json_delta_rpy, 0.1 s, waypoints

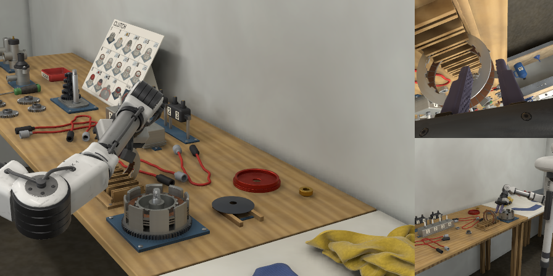R 640 176 118, -34 57 -75, -93 -31 19, 31. Base. Camera 541 -1226 648, 22 92 -33, 97 -23 1

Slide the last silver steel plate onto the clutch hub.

{"arm": {"position": {"x": -3.4, "y": 2.9, "z": -3.6}, "rotation": {"roll": -0.2, "pitch": -0.3, "yaw": 0.2}}, "base": {"forward": -0.1, "left": -0.5, "turn_left": 0.0}}
